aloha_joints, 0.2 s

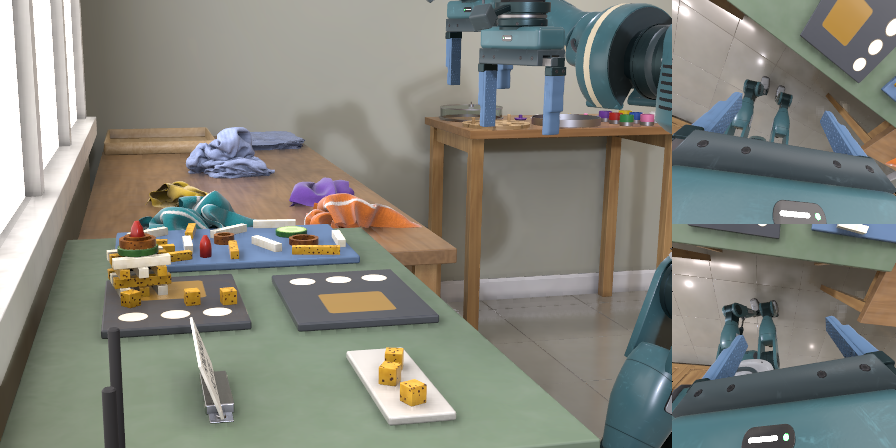R joints 0 115 29 128 -53 96 -134, 284 -303 304, 0 0 -100, 0 -100 0, 110. L joints 112 2 -91 82 -68 93 -100, 410 -68 264, 0 0 -100, 0 -100 0, 110. Torso joints 416. Base. Camera 1253 861 382, -51 -84 -20, -85 52 0
[1.952, 0.043, -1.583, 1.423, -1.195, 1.629, -1.752, 1.00, 0.008, 2.001, 0.508, 2.227, -0.919, 1.672, -2.338, 1.00, 0.416, 0.000, 0.000, 0.000]

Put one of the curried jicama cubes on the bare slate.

[1.951, 0.042, -1.584, 1.421, -1.195, 1.630, -1.754, 1.00, 0.005, 2.002, 0.508, 2.225, -0.919, 1.671, -2.340, 1.00, 0.416, 0.028, -0.028, -0.012]
